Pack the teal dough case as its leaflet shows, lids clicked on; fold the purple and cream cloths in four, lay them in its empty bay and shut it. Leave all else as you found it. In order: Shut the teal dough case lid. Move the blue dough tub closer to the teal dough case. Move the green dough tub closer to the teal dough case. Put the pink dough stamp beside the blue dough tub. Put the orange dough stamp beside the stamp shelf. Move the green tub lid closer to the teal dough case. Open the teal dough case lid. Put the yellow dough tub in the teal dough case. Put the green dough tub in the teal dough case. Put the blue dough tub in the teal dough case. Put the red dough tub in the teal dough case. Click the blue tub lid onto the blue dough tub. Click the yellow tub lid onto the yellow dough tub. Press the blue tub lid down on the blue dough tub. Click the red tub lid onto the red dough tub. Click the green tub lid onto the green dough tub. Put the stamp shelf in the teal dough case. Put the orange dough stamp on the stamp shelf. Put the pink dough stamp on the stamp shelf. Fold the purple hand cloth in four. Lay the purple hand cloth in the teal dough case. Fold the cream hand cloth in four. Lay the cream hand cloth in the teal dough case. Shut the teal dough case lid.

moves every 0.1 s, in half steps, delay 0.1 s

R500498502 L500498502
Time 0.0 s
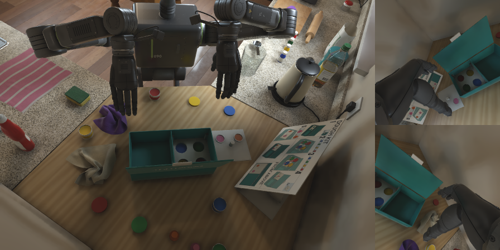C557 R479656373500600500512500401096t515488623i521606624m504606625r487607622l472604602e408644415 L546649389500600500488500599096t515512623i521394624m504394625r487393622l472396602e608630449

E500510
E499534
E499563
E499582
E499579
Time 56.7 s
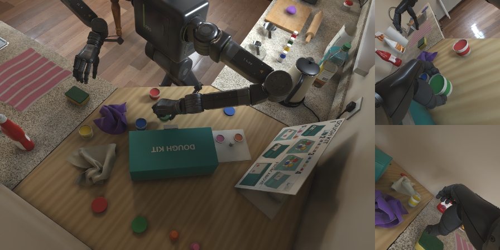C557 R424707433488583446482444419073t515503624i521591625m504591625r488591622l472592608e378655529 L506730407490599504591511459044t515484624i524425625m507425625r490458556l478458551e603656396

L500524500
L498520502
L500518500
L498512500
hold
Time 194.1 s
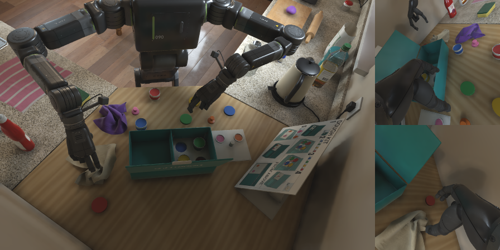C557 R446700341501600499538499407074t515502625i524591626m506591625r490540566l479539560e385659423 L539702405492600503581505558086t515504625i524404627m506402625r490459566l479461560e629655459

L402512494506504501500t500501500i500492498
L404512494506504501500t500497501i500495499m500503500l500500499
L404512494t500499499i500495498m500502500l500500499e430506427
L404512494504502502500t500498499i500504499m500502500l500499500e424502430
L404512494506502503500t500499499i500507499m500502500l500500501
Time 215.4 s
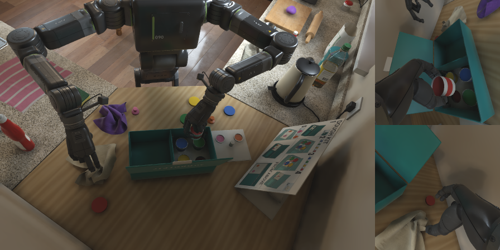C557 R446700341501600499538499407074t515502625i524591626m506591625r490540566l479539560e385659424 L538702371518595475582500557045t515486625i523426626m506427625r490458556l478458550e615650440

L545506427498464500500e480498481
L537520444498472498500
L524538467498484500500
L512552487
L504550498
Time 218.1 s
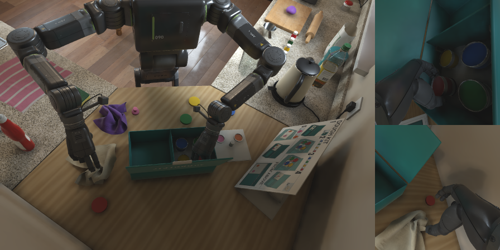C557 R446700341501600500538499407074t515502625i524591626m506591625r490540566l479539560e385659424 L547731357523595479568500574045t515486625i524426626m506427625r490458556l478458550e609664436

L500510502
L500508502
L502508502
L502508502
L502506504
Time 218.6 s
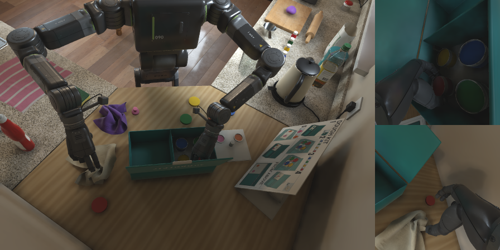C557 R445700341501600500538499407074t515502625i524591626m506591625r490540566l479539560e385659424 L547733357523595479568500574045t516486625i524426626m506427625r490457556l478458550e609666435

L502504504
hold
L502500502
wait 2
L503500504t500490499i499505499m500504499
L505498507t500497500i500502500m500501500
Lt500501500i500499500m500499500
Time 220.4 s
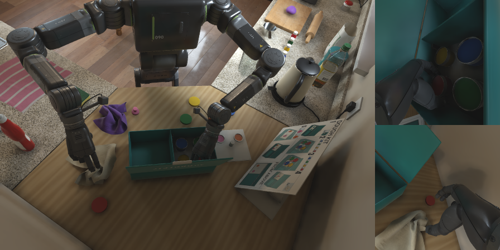C557 R445700341501600499538499407074t515502625i524591626m506591625r490540566l479539560e385659424 L548734357523595479568500574057t516490625i523417626m506417625r490459563l478461556e609666436

L502496502r500500501l500500502
L502490502r500500501
L502482502
L502474502
L502470504
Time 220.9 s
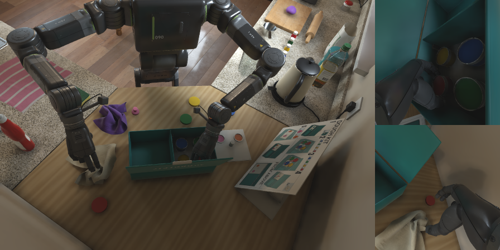C557 R446700341501600500538499407074t515502625i524591626m506591625r490540566l479539560e385659424 L548733357523595479568500573057t515489625i523417626m506418625r490460566l479461559e609666436

L502468502
L502460502
L502448502e502468498
L502434502e502462498
L502428502e504458500
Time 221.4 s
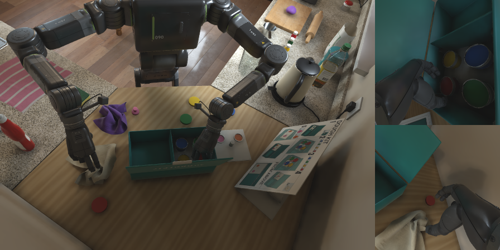C557 R446700341501600500538499407074t515502625i524591626m506591625r490540566l479539560e385659424 L548725357523595479568500574057t515489625i523417626m506418625r490460566l479461559e611661436

L502432502
L502444504
L500462504
hold
L502492500
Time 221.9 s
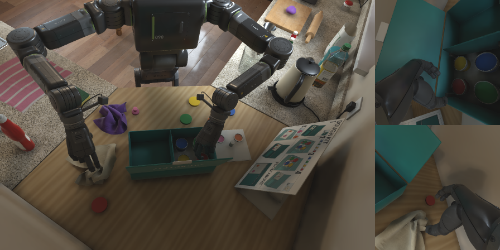C557 R445700341501600500538499407074t515502625i524591626m506591625r490540566l479539560e385659424 L548711358523595479568500574057t515489625i523417626m506418625r490460566l479461559e612654437

hold
L502498502
L503498506t500501500i500499500m500499500
L510496519
L522490535t500503500i500498500m500497500
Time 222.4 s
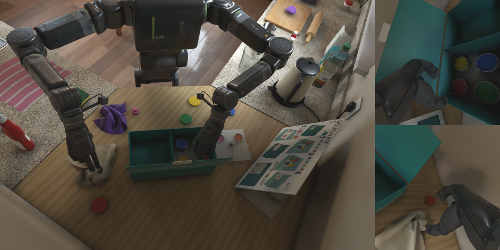C557 R446700341501600500538499407074t515502625i524591626m506591625r490540566l479539560e385659424 L547711357523595479568500573057t515489625i523417626m506417625r490460566l479461559e612654437

L535486557i500498500
L545482574t500503500i500497500m500497500
L552480585t500503500i500497500m500497500
L552480587t500503500i500497500m500497500e557486575
L552486587502500500500t500503500i500497500m500497500e551486577
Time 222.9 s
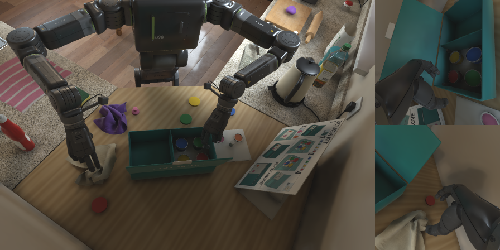C557 R446700341501600500538499407074t515502625i524591626m506591625r490540566l479539560e385659424 L555708370523595479568500574064t515493625i523414626m506413625r490460566l479461559e622652448

L550494587504502502500t500503500i500497500m500497500
L550506587509510505500m500498500
L550516585515516510500t500502500i500498500m500498500
L550526585519520512500
L548530582520518515500t500502500
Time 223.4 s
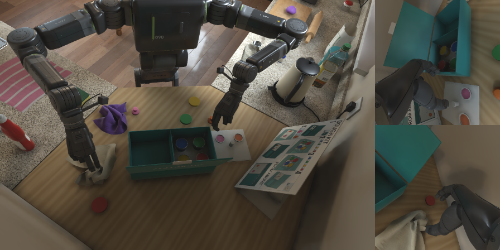C557 R446700341501600499538499407074t515502625i524591626m506591625r490540566l479539560e385659423 L567708390519597482571499570072t515496625i524410626m506410625r490460566l479461559e633652468

L547532580518518514500m500499500
L546532582518520514500i500499500m500499500
L546532582518520514500m500499500
L546532582521520513500t500501500i500498500m500498500
L545536580520520515500
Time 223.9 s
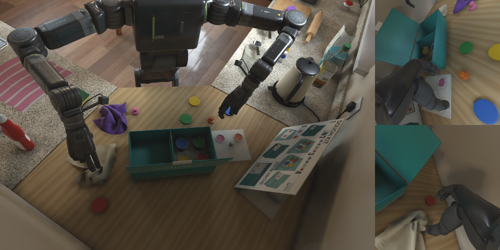C557 R446700341501600499538499407074t515502625i524591626m506591625r490540566l479539560e385659423 L578715410505600495582499558075t515498625i524408626m507408625r490460566l479461559e639655488

L541542576518520514500i500498500m499500500
L533548560515516510500t501496500i500501500m500503500r500500499
L525552543507510505500t500499500i500500499m500502500r499500500
L515556530t500499500i500500499r499500500
L508558519t500494500i500503500m500504500r500500498l500499499
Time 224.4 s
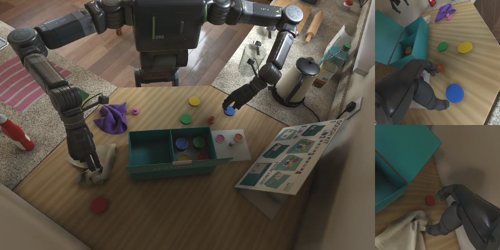C557 R446700342501600499538499407074t515502625i524591626m506591625r490540566l479539560e385659423 L586726426496600507589500546074t515497625i524408626m506409625r490460566l479461559e639657499

L503558512t501500500i500502500m500501500r501500500l501500500
L503556510t500496500i500504501m500503500r500500499
L503540506t500503500i500501500m500499500r500500501l500500501
L502522504
L498512500500500500500i500499500m500498500
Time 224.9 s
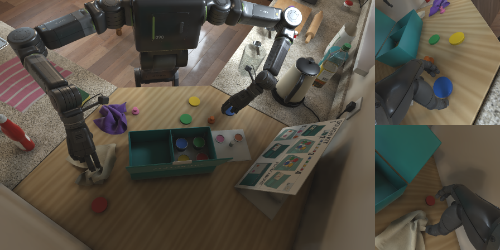C557 R446700341501600499538499407074t515502625i524591626m506591625r490540566l479539560e385659423 L587739429496600508589500546068t515494625i524411626m506411625r490460565l479461559e639660499

L498510502e501496492
L500508500
L500504500
L500502500
hold
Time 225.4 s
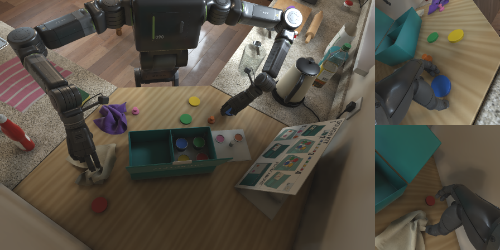C557 R446700341501600499538499407074t515502625i524591626m506591625r490540566l479539560e385659423 L587741429496600508589500546072t515497625i524410626m506410625r490460566l478461560e639660497

L500500502
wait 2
Lt500497500i500504500m500505500
L500500502
Lt500497500i500504500m500505500
Lt500497500i500504500m500505500
Lt500497500i500504500m500505500
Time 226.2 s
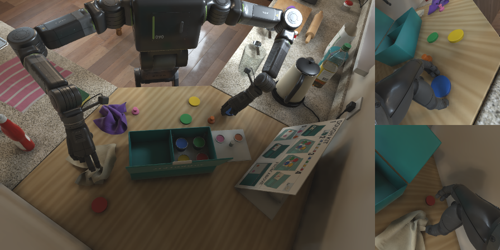C557 R446700341501600499538499407074t515502625i524591626m506591625r490540566l479539560e385659423 L587742429496600508589500546065t515494625i524414626m506414625r490460566l478461560e639660497

Lt500497500i500504500m500505500
Lt500497500i500504500m500505501
Lt500497500i500505500m500505501
Lt500496500i500505500m500505500
Li500505500m500506500
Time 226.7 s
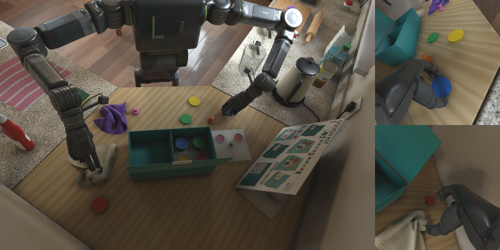C557 R446700341501600499538499407074t515502625i524591626m506591625r490540566l479539560e385659423 L587741429496600508589500546055t515490625i524420626m506419626r490460566l478461560e639660497

Lt500501500i500500499m500506500
Lt500496499i500502499m500502499
Lt501489499i500504499m500504499r500500497l501500497
Lt501483498i499507499m500505498
Lt501485499m500506499r500500497
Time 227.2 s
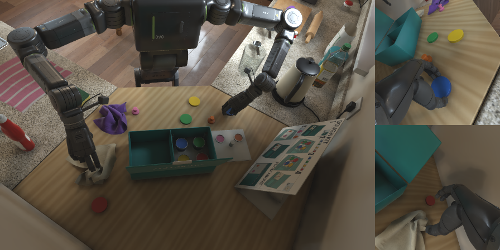C557 R446700341501600499538499407074t515502625i524591626m506591625r490540566l479539560e385659423 L587742429496600508589500546052t515489624i524422625m506421625r490460564l479461558e639660497

Lt500485499i499509500m500509499r500500497l501500497
hold
Li499509499r500500497
Lt501485498r500500497l500500498
hold
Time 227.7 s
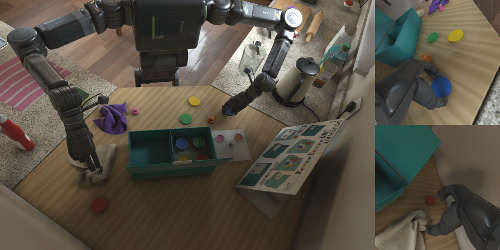C557 R446700341501600499538499407074t515502625i524591626m506591625r490540566l479539560e385659423 L587741429496600508589500546051t515489624i524423626m506422626r490460560l479461555e639660497

L502490502m500508498r500499497l500499498
L500480502
L498464500
L495452495r499499499l500499499
L485438488
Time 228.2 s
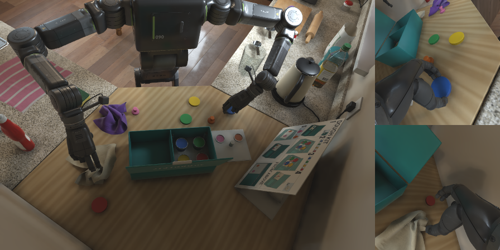C557 R446700341501600499538499407074t515502625i524591626m506591625r490540566l479539560e385659423 L587737429496600508589500546051t515489624i524423625m506422625r490459557l479460552e639659499

L474430479
L462422467t502484499r500498499l500499499
L454420460
L449418456
L447420453e497480439
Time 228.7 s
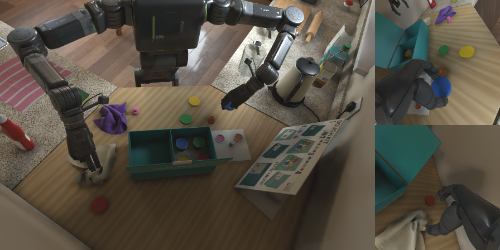C557 R446700341501600499538499407074t515502625i524591626m506591625r490540566l479539560e385659423 L580721422496600508589500546051t515489624i524423625m506423625r490457556l478458551e639657495

L442430449500496500500e492480431
L436446444500490500500e487480424
L429468439500482500500e482484417
L424482432500478500500e477484411
L422494432500476500500e469482408
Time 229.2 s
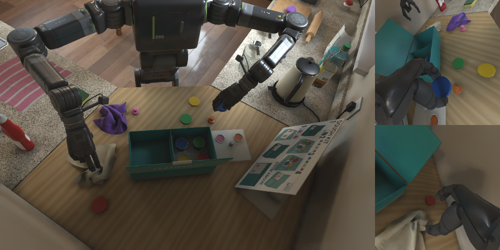C557 R446700341501600499538499407074t515502625i524591626m506591625r490540566l479539560e385659423 L565708409496600508585499552051t516489624i524423625m506423625r490457556l478458551e637653479

L422496432500476502500
L422498432498474502500
L424496432498474500500
L421498434498474500500
L423498434498476500500
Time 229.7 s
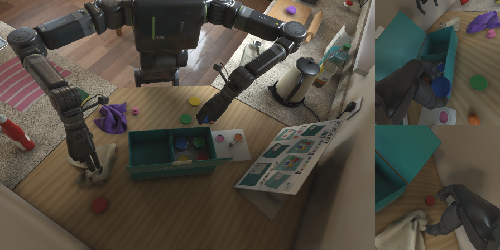C557 R446700341501600499538499407074t515502625i524591626m506591625r490540566l479539560e385659423 L547708392495600507573499568051t516489624i524423625m506423625r490457556l478458551e628649457

L422498432498476502500
L426500433498476502500e432490425
L431508439500476500500e434492434
L442520449500480500500e437504442
L463540469500488500500t500484498m500507499e458520463
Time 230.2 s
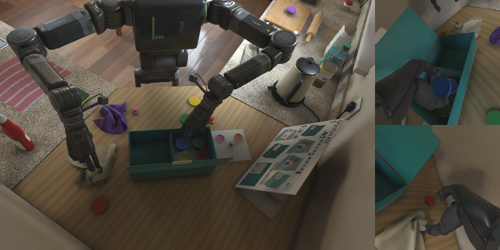C557 R445700341501600499538499407074t515502625i524591626m506591625r490540566l479539560e385659424 L529709376493600506559499581051t516489624i524423625m506423625r490457556l478458551e613647438

L485552488e476526479
L500550500498498500500
L504538502
L502532504
L502530504
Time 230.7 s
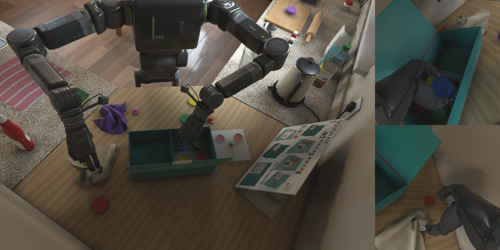C557 R446700341501600499538499407074t515502625i524591626m506591625r490540566l479539560e385659424 L525719373493600506555499583051t515489624i524423625m506422626r490457556l478458551e607652433

L500528502
L502528502
L502522502
L504518502
L504508502
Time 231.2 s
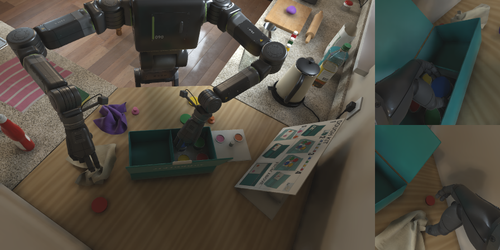C557 R445700341501600500538499407074t515502625i524591626m506591625r490540566l479539560e385659424 L525726373493600505555499583051t515489624i524423625m506422626r490457556l478458551e606656433

hold
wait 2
L502500502
L502504502
L502506502
L502508504
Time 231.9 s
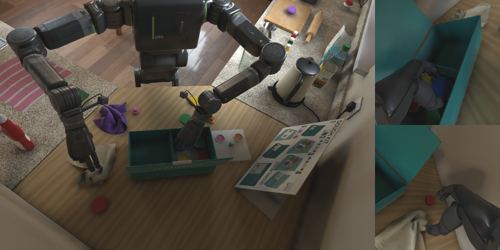C557 R445700341501600499538499407074t515502625i524591626m506591625r490540566l479539560e385659424 L525727373493600505555499583051t515489624i524423625m506422626r490457556l478458551e606657433

L502506504
L502508504
L502506502
L502506502
hold
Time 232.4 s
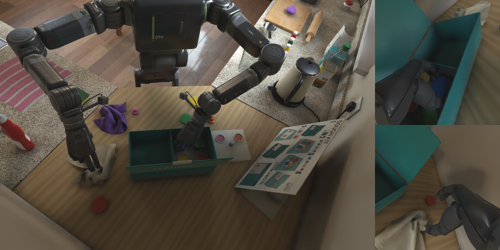C557 R445700341501600499538499407074t515502625i524591626m506591625r490540566l479539560e385659424 L525729374493600505555499583051t515489624i524423625m506422626r490457556l478458551e606659433

hold
hold
hold
L502500502
L502502502
L502506502
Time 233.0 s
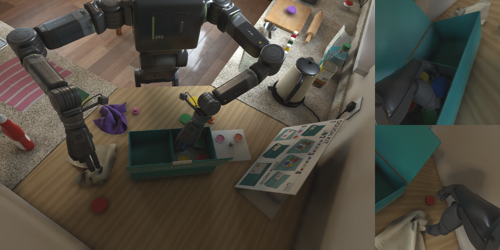C557 R446700341501600500538499407074t515502625i524591626m506591625r490540566l479539560e385659424 L525730374493600505555499583051t515489624i524423625m506422626r490457556l478458551e606659433

Lt502484499
L502504504
hold
hold
L502504502t502480498i499509499m499509498
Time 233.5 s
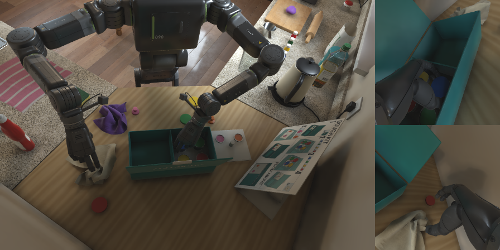C557 R445700341501600499538499407074t515502625i524591626m506591625r490540566l479539560e385659424 L525731374493600505555500583051t515489624i524423625m506423626r490457556l478458551e606659433

Lt503470494i499514497m499513496r500500501l500500501
Lt503466493i499516497m499515496
L502504504t502465493i498517497m500515496
Lr500500499l501500500
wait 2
L502506504
L502510504
L502512504
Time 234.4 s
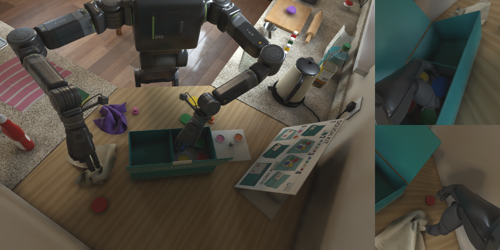C557 R446700341501600499538499407074t515502625i524591626m506591625r490540566l479539560e385659423 L525731373493600505555500583050t516489625i524424625m505423625r490457556l478458551e606660433

L502514504
hold
L503514504
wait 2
L503516504
L503518504
